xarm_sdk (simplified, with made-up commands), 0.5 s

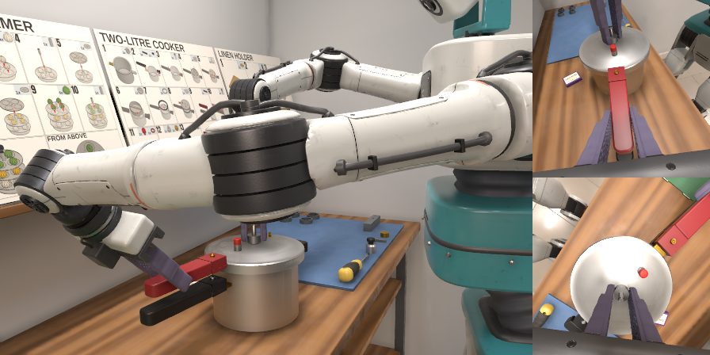R 446 -33 162, 0 0 -100, 97 25 0, 24. L 520 160 141, -25 -66 -71, -94 35 0, 30. Base. Camera 194 789 412, 26 -95 -16, -97 -26 -3
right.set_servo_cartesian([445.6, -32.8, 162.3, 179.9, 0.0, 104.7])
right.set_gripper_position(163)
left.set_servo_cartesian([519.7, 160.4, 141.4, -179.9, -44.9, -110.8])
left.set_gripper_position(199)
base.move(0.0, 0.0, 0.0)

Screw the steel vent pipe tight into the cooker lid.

right.set_servo_cartesian([445.7, -32.8, 162.3, 179.9, 0.0, 86.8])
right.set_gripper_position(262)
left.set_servo_cartesian([519.5, 160.7, 142.3, -180.0, -44.9, -110.6])
left.set_gripper_position(0)
